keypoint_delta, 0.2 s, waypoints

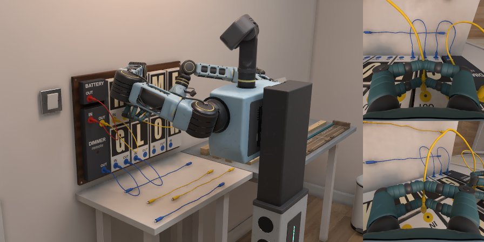R -43 473 1812, -34 87 -37, -55 -50 -67, 0, tips 19 -5 107, 19 6 107, -19 10 106, -19 -10 106. L -177 482 1687, -2 100 2, -64 0 -77, 0, tips 19 4 106, 19 -6 107, -19 -10 106, -19 10 106. Base. Camera 741, 0 27 96, 100 -1 0

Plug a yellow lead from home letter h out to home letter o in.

R500500500502503503497498497t500513487i500480479m500481481r500519482 L483501507502501500502501500t500488489i500519481m500518482r500481482 B500500500
